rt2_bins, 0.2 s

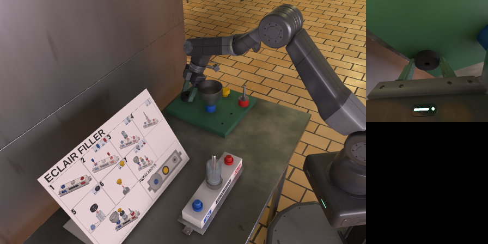R 573 -466 891, 37 12 -92, -31 95 0, 56. Camera 625 575 1668, -2 -74 -67, -99 8 -7

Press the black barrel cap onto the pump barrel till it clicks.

0 128 128 128 128 128 128 150
